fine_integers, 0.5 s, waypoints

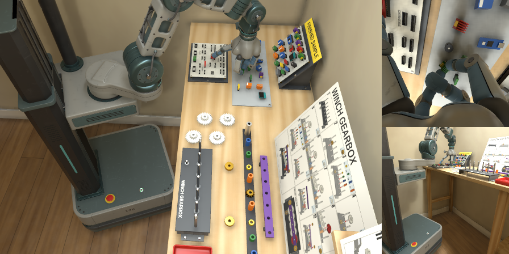R 570 -74 831, 0 0 -100, 66 -76 0, 80, tips 0 -123 138, 14 0 155, 0 -23 105, -13 0 154. Base. Camera 114 -912 1725, 17 57 -81, 96 -29 -1
57026,-7384,83113,-29426,-10982,58,8036,0,-12286,13827,1446,0,15506,0,-2350,10498,-1335,0,15447,0,0,0

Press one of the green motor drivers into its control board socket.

56605,-7253,87021,-28656,-12877,2,8063,0,-12594,13531,73,0,14728,0,-2359,10501,40,0,14665,1,1,1
